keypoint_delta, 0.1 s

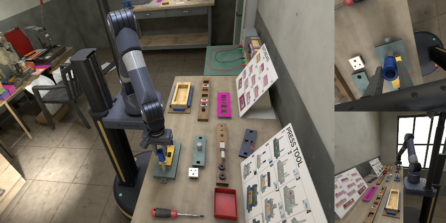R -108 685 585, 0 100 0, -98 0 19, 28. Base. Camera 1680, -7 62 78, 99 12 0

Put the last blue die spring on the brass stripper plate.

R499517500473500504528500494
